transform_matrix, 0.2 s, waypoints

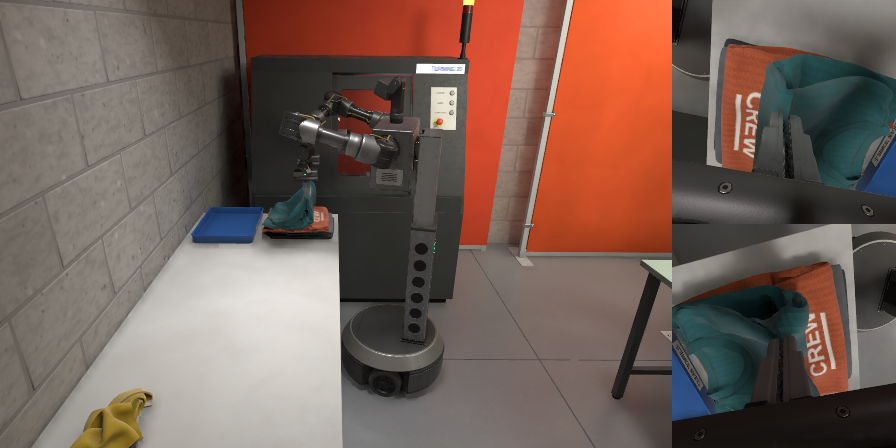R 497 -79 241, -2 0 -100, -97 -25 2, 2. L 446 120 224, -2 0 -100, 97 25 -2, 4. Base. Camera -196 2080 934, 23 -89 -39, -97 -25 1
right matrix: 0.247 -0.969 -0.018 0.497 -0.969 -0.247 -0.003 -0.079 -0.002 0.018 -1.000 0.241; gripper: 0.002
left matrix: -0.245 0.969 -0.022 0.446 0.969 0.245 -0.004 0.120 0.001 -0.023 -1.000 0.224; gripper: 0.004
base: 0.000 0.000 0.000

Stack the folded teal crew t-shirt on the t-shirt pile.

right matrix: 0.247 -0.968 -0.044 0.490 -0.969 -0.247 -0.013 -0.082 0.002 0.046 -0.999 0.223; gripper: 0.000
left matrix: -0.245 0.968 -0.048 0.441 0.969 0.245 -0.015 0.119 -0.002 -0.050 -0.999 0.209; gripper: 0.000
